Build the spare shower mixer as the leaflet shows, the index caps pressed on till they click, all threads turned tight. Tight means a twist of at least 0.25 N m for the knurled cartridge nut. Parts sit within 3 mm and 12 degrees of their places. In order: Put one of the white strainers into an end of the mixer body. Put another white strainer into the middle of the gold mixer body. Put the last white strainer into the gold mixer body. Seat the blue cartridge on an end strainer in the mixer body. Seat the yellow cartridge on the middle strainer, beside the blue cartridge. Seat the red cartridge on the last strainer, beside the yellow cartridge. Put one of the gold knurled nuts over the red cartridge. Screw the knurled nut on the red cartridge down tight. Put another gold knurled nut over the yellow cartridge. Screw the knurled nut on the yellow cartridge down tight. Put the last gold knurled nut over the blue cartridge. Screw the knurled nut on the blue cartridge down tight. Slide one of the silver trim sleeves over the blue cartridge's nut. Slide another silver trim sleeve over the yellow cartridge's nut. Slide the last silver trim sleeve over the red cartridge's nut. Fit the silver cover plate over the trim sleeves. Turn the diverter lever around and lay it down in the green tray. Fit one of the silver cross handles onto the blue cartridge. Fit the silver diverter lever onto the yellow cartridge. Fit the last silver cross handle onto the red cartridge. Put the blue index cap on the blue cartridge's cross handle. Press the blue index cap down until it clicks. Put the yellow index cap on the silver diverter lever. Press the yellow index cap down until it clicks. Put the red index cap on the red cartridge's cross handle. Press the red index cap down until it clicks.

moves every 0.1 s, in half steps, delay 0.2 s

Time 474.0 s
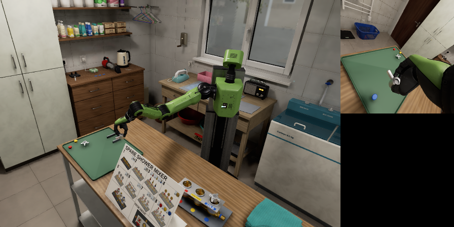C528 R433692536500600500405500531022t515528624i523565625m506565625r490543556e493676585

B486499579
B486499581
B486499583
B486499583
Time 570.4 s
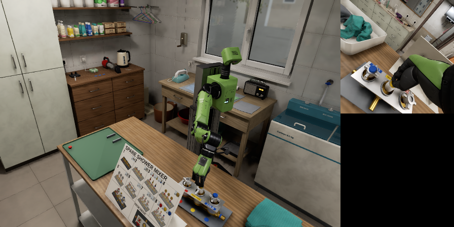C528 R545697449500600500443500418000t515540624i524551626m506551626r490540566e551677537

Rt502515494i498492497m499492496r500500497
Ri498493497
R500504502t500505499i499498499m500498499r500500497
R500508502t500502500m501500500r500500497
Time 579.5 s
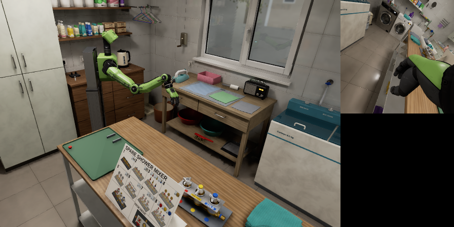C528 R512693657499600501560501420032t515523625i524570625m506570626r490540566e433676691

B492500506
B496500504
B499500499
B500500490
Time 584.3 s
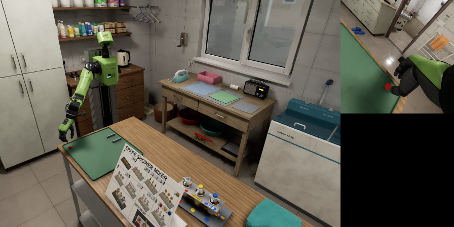C528 R337718558500600501455501411032t515523625i524570625m506570626r490540566e323688648

R502534500
R500520502
R500508500
R500502500
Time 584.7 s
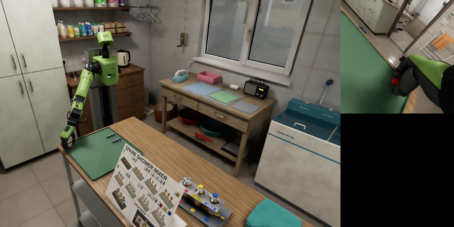C528 R337730558500600501456501410032t515523625i524570625m506570626r490540566e323692650

hold
R500500500
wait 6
R498500498t500504499i500498499m500498499
R498500496t500508498i499496499m500496499r500500498
Rt501512497i499494499m500495498r500500497
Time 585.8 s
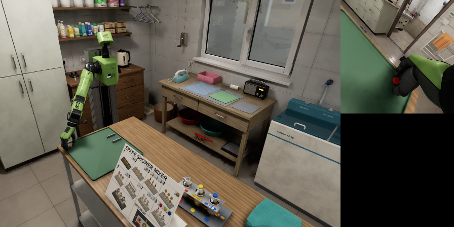C528 R337731558500600501456501410032t515523625i524570625m506570625r490540566e323692650

Rt501513497i499494499m500495498
Rm500496499r500500497
R500498500i500496499m500496499r500500497
R500486500t500507498i500495499m500495499
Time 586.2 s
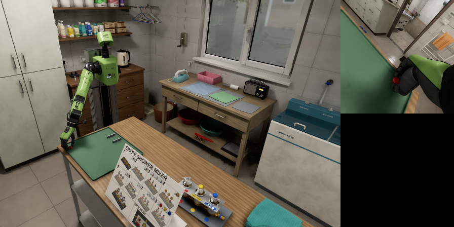C528 R336731558500600501456501410018t516533622i523565625m506566624r490540563e323692650

R500470500t500508498r500500497
R500450500500502500500i499495499m500495499
R500434500t500509498i499495499r500501497
R500414500m500494499
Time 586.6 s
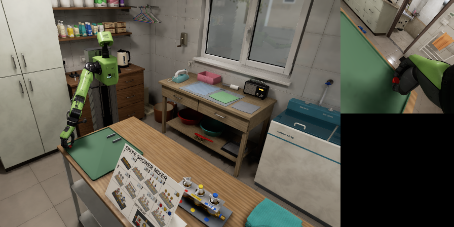C528 R336728557500600501456501410017t516533623i524565625m506565624r490540560e323691649

R500402502i500494499r500501498
R500394502500496500500t501510497r500501498
R504398500500492500500
R522420490500484500500t501512497m499493498r500501499
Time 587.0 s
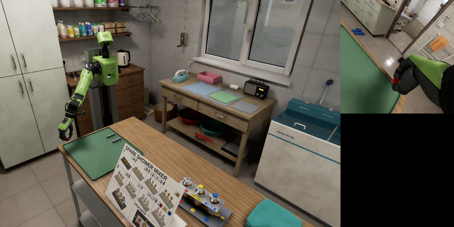C528 R337711557500600501456500410017t515533623i523564625m507564625r490541557e323685646

R540446481500476500500
R548474481500474500500
R546492481500478500500
R528500490500488500500
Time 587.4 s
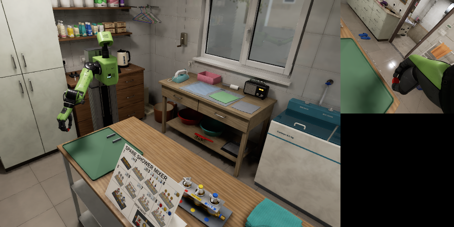C528 R341693556500600501466501406016t516533624i524564625m506564625r490542556e327676642

hold
Ri499493498r499501500
hold
hold
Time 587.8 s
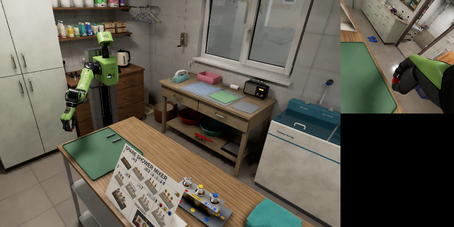C528 R347692553500600501476501403016t516533624i524564625m506564625r490542556e331673641

B500500504
B500500512
B500500522
R504498500 B500500531
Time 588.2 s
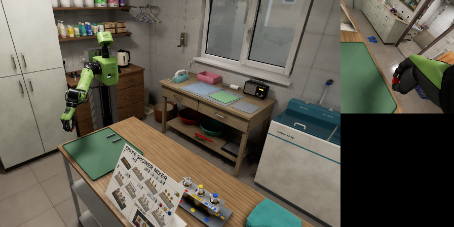C528 R347692553500600501476501403016t516533624i524563625m506564625r489543556e332673641

B500500539
B500500546
R502500502 B500500554
B500500560
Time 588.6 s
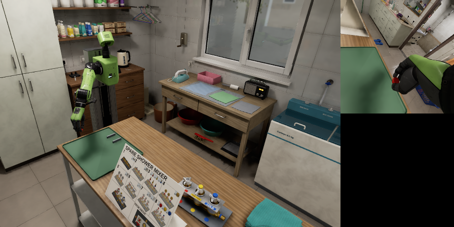C528 R366692554500600501485501401016t516533624i524563625m506564625r489543556e342673640

R504500500500498500500 B500500566
B500500570
B500500575
B500500578
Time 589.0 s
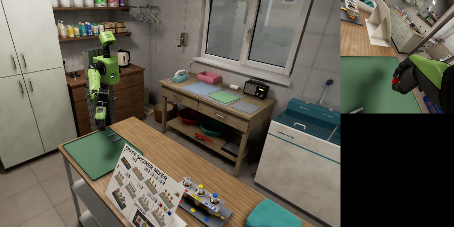C528 R403692561500600501503501400016t516533624i524563625m506564625r489543556e364673641

B500500580
R500500502 B501500582
B501500583
B500500583
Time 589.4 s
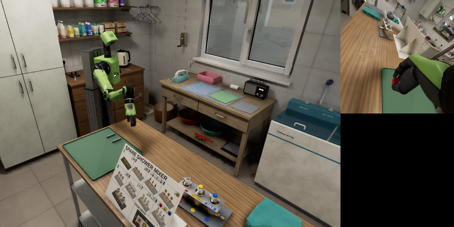C528 R448692579500600501526501403016t516533624i524563625m506564625r489543556e392673649

R500498502 B500500581
B500500578
B500500576
R500500500 B500500571
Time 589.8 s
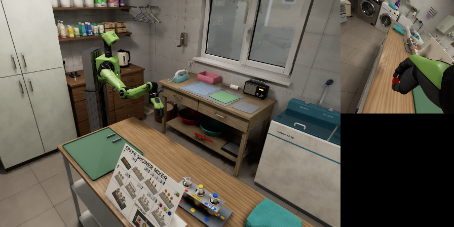C528 R490692610500600501549501413016t516533624i524563625m506564625r489543556e419673663

B500500566
B500500559
B500500553
R500498498 B500500546
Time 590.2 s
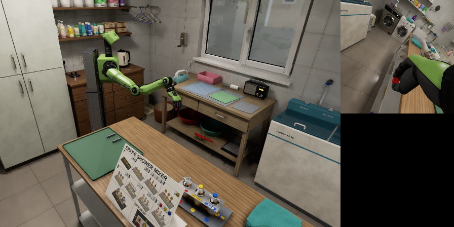C528 R520692644499600500567501425016t516533624i524563625m506564625r489543556e438673681

B500500539
B501500530
R498500498 B501500521
B500500513
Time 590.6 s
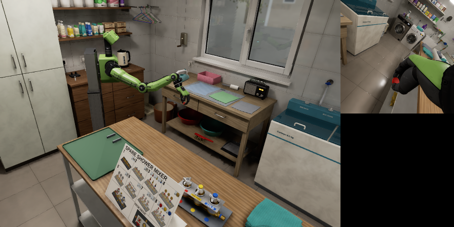C528 R535692670499600500577501436016t516533624i524563625m506564625r489543556e449673695

R498500496t502512496i498494498m500494497
R498498498500500498500 B503500498
B507500493
B512500490
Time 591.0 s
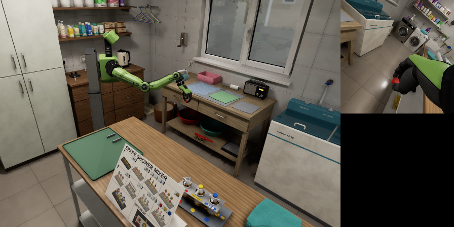C528 R539692678499600500579501439016t516533624i524563625m506563625r489543556e452673699

B517500488
B521499485
B525499481
B530499479
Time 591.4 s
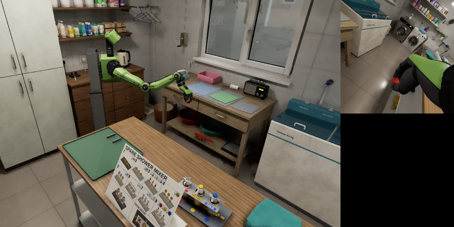C528 R541692674500600500577500437016t517533624i523564625m506563625r489543556e455674698

R500500498 B534499478
R502502500 B538499474
B542499470
Rt500512496 B546499467
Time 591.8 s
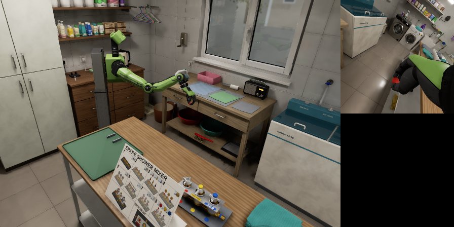C528 R547692664500600500573500432016t517533624i523564625m506563625r489543556e463674694

B549498464
R500500500500500500500 B553498461
B556498460
B559498458
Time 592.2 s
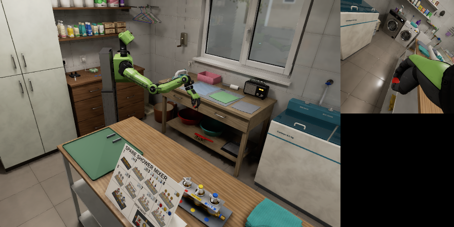C528 R555692650500600500566500425016t516533624i523564625m506563625r489543556e474674687

B562497454
R500502498 B564497453
B566497452
Rt499513496i499494499 B568497451
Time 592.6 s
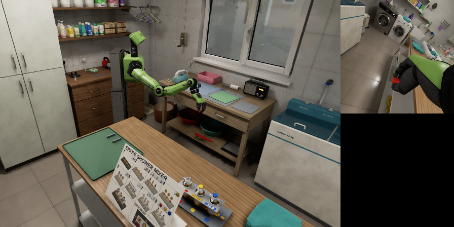C528 R563692630500600500556500417016t516533624i523564625m506563625r489543556e488674677

B571496449
B572496448
B573496448
B574496447
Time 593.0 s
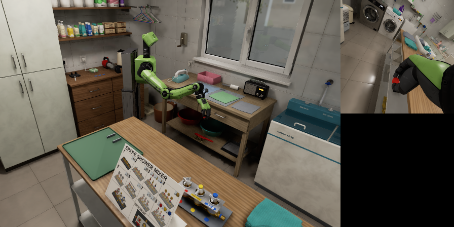C528 R570692605500600500542500409016t515533624i523564625m506564625r489543556e502674663

B575496446
B575496446
B576496445
B576496445
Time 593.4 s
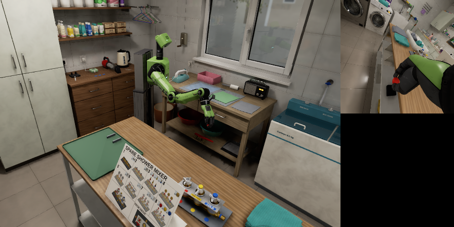C528 R572692577500600500527500404016t515533624i523564626m506564625r489543556e515674646

B576496446
B574496447
B573496447
B572496448
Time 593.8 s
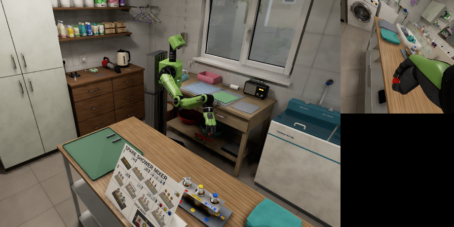C528 R570692549500600500511500401016t515533624i523564626m506564625r489543556e525674627

B570496449
B569496451
B567496453
B564497456
